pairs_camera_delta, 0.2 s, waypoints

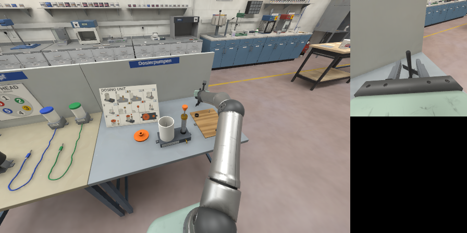R 215 -210 1059, 11 -34 93, 99 8 -9, 40. Base. Head -17 41. Camera 1570, 0 -75 -66

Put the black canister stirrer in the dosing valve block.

position x=+0 y=+0 z=+0 rotation rx=+0.2 ry=-0.1 rz=-0.1 | base forward=+0 left=+0 turn_left=+0.0
